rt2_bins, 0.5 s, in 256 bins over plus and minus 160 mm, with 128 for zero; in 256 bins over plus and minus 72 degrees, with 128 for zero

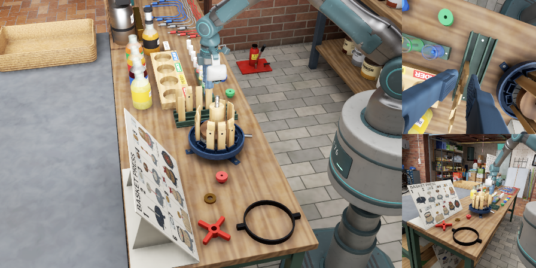R 550 -398 144, 0 0 -100, -11 99 0, 22. Camera 700 940 1034, -7 -76 -65, -100 9 -1

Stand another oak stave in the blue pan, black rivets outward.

0 128 127 114 128 128 128 255
